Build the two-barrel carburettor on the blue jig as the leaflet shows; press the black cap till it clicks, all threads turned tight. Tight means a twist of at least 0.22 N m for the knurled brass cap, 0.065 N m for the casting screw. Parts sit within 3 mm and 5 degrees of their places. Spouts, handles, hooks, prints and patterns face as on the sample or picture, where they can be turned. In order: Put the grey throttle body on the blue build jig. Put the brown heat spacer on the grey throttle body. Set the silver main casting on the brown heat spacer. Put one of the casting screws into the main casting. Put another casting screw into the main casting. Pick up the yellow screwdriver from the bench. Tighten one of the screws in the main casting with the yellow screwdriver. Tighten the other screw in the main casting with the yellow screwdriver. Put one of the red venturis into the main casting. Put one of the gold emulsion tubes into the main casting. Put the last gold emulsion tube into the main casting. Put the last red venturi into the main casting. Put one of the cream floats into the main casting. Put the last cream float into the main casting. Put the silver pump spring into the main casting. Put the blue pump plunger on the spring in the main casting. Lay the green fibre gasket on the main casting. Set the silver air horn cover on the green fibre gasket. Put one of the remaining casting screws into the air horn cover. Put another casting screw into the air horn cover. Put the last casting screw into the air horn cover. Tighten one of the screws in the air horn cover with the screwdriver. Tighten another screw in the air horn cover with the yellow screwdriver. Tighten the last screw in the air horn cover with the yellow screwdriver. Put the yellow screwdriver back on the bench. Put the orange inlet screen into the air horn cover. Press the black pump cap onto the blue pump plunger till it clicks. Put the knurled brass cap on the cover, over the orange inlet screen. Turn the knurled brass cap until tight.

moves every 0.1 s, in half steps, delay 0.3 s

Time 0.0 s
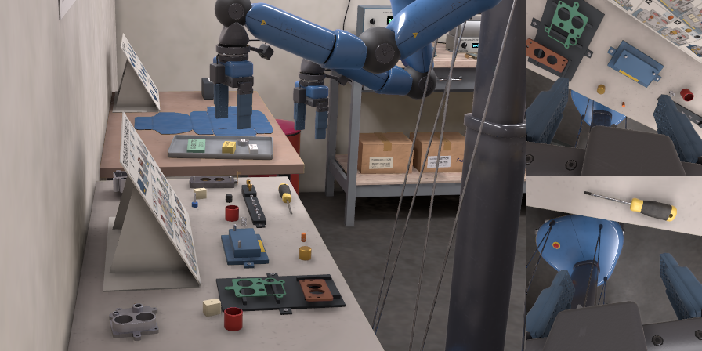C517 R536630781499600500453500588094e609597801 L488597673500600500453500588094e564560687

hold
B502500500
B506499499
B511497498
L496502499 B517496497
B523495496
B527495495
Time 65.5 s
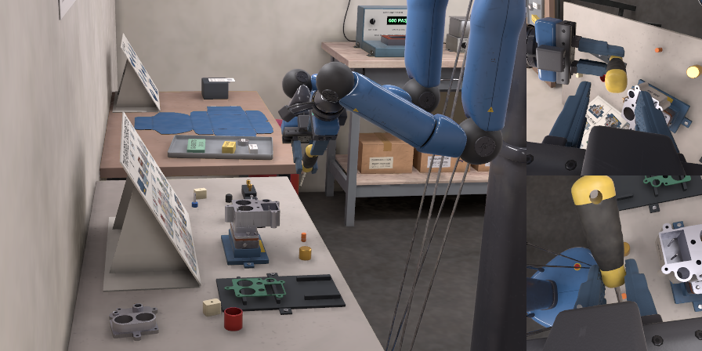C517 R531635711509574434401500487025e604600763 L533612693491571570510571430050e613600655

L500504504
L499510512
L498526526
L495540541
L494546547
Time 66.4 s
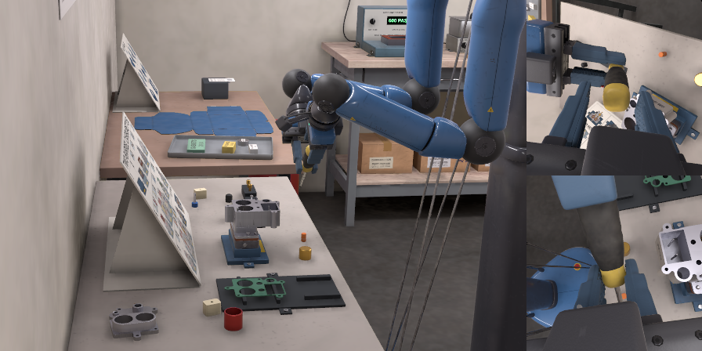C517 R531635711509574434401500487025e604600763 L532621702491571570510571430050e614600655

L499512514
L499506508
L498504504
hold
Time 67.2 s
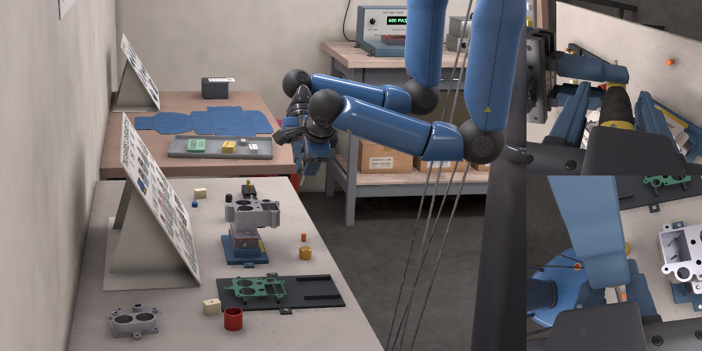C517 R531635711509574434401500487025e604600763 L531628709491571570510571430050e614600655

hold
hold
L500500500500500500461
hold
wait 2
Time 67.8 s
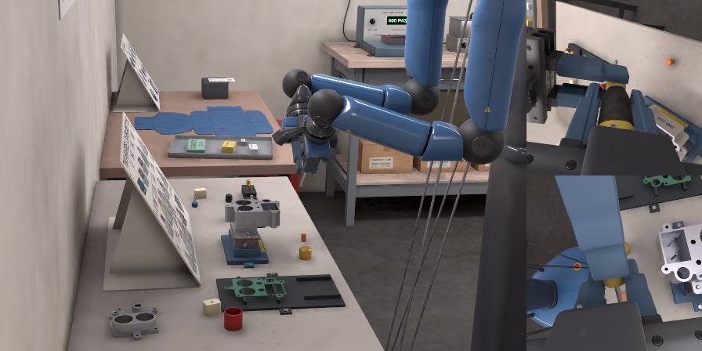C517 R531635711509575434401500487025e604600763 L531629709491571570510570430029e614600655

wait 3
R502500500500500500521
hold
hold
L500498500
hold
hold
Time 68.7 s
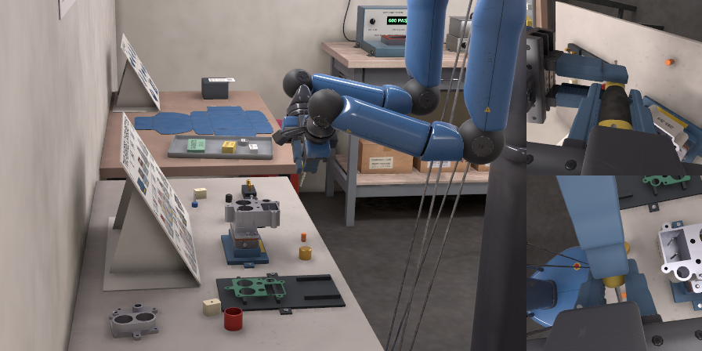C517 R531635711508575434401500487027e604600763 L531629709491571570510570430029e614600655

R499488510
R496466528
R493452541
R493452543
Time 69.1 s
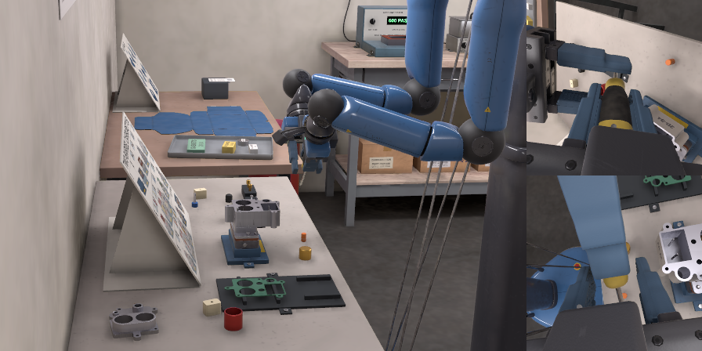C517 R531634712509575434401500487046e604600763 L531629709491571570510571430029e614600655

R495462535
R498474522
R499484512
R498490506
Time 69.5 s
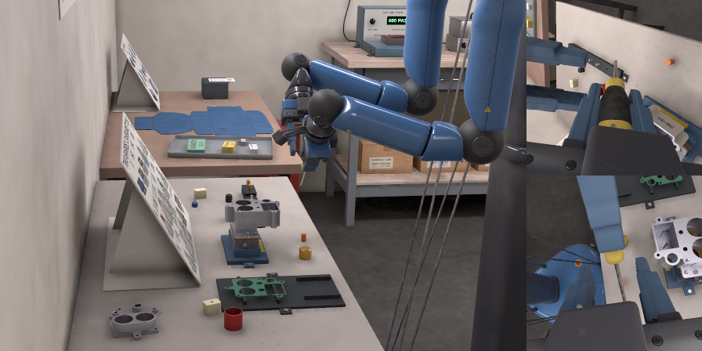C517 R529624721508575434401499487046e602600762 L531629709491571570510571430029e614600655

R498494504
R500498502
hold
hold
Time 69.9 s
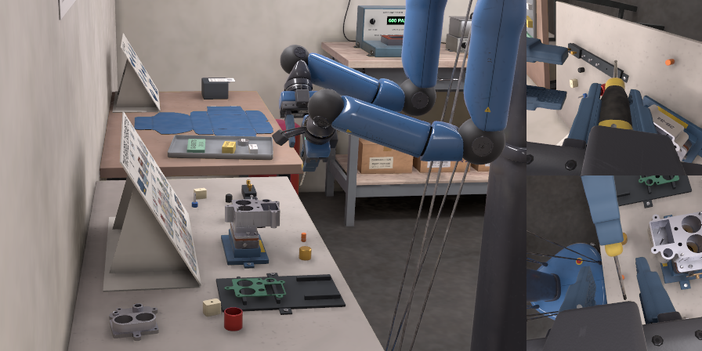C517 R529622722508575434401500487046e601600762 L531629709491571570510571430029e614600655

R501512518510500501500 L492500503499484484500
R503526538522500502500 L484500503497466466500
R502534554534500503500 L478500504496448450500
R501538562545500506500 L474500506495432440500
R501536562547500506500 L472500506495424436500
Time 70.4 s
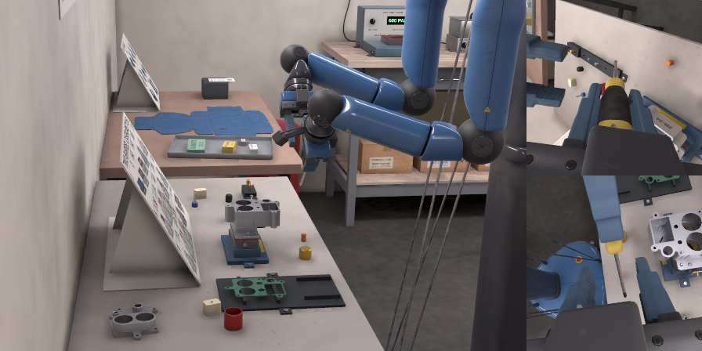C517 R529623724508577436401500487046e601600762 L530629709491572569517570430029e613600656

R503534560547500506500 L474500504495422436500
R503534560547500506500 L478500504495420438500
R503530556543500507500 L478500504495418440500
R502524546533500505500 L478500502495416442500
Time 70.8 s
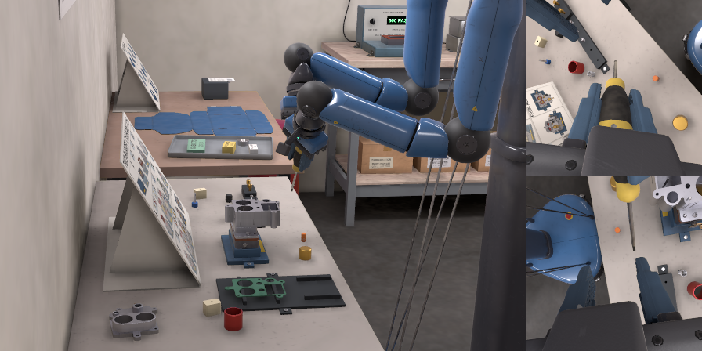C517 R530631739505594466401500487046e604600763 L524629711491579561578543455029e604599658

R501518534522500502500 L478500502493416444500
R500512522514500501500 L478498504494416446500
R501508514508500501500 L480500504494414448500
R501504510504500502500 L480500502492410452500
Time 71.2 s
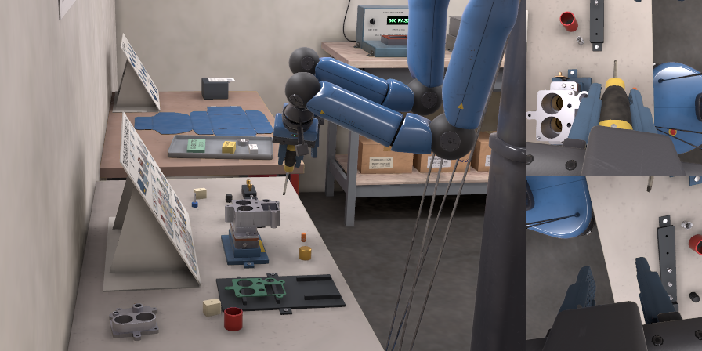C517 R530638750501600493401500487046e606599763 L519629711493585553599500513029e597598660

R500502506504500500500 L480500502490410455500
R500500502502500500500 L480498502492410456500
R500500500 L480498502493408460500
L480500504491406463500
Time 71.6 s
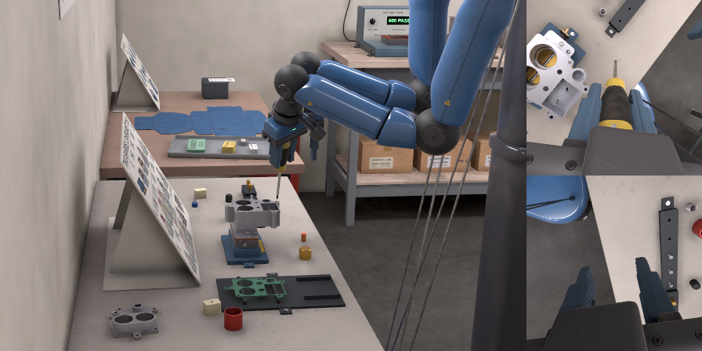C517 R530639753500600499401500487046e607599763 L514629712494590543564471571029e591596663

L480500504491406465500
L480498502491404467500
L480498502490404471500
L480498502490404473500
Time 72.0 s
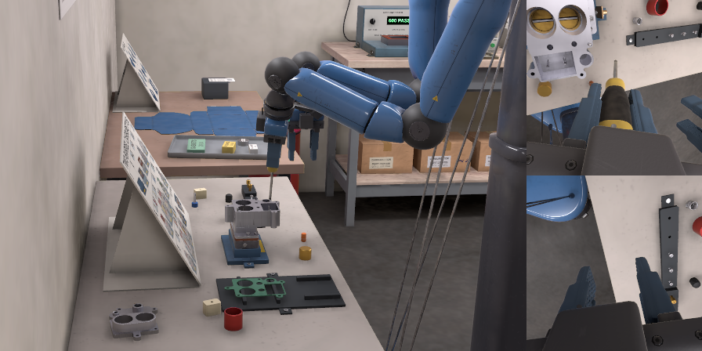C517 R530639753500600500401500487046e607599763 L510630712495594533493467594029e584594667

L480498502490402475500
L478498502490402479500
L478500504488402481500
L476500504489400483500
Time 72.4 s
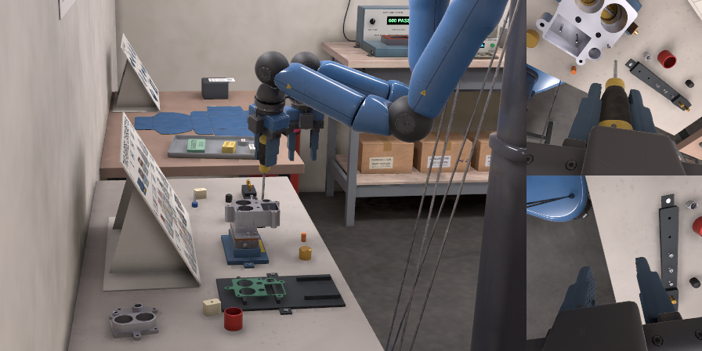C517 R530639753500600500401500487046e607599763 L505629713497597522426483565029e578591670

L476498504489400487500
L476496504487402489500
L476496504487408491500
L478498502492426495500
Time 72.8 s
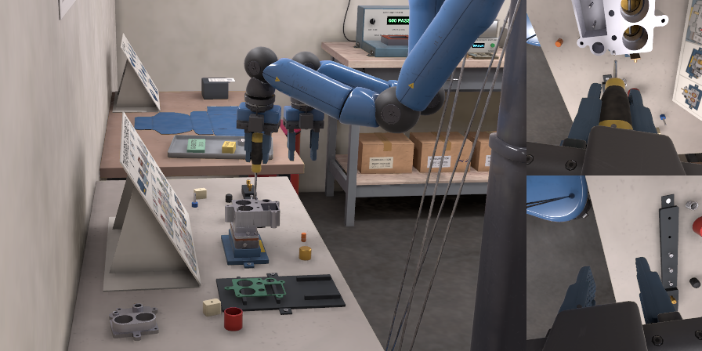C517 R530639753500600500401500487046e607599763 L500629713498599511400499496029e572587675

L484498501494446498500
L490498501496464500500
L494498502496478500500
L496498502498486500500
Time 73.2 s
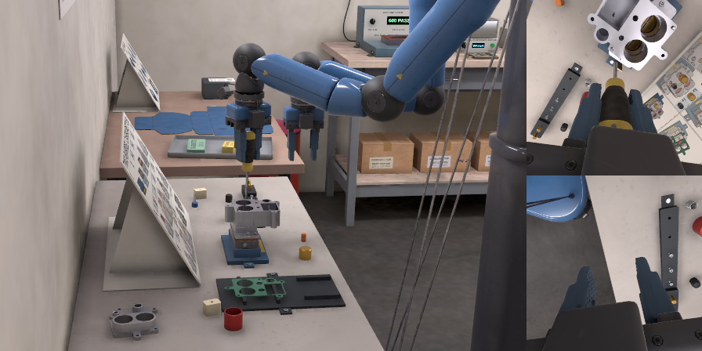C517 R530640753500600500401500487046e607599763 L495629714500600503421501439029e566583679

L498498500498492500500
L498500500500496500500
hold
hold
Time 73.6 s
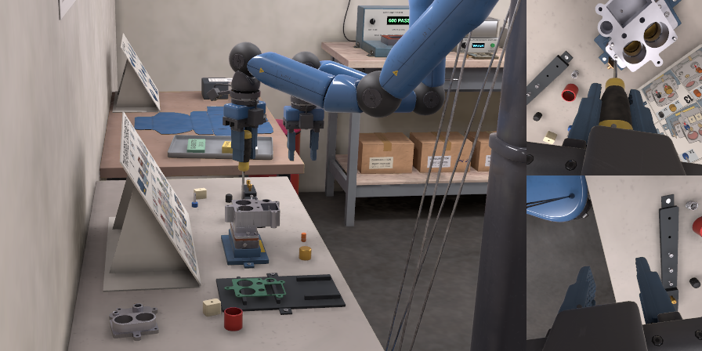C517 R530639753500600500401500487046e607599763 L494629714500600500432500427029e565582680

hold
L502510498
L504522498
L504522498
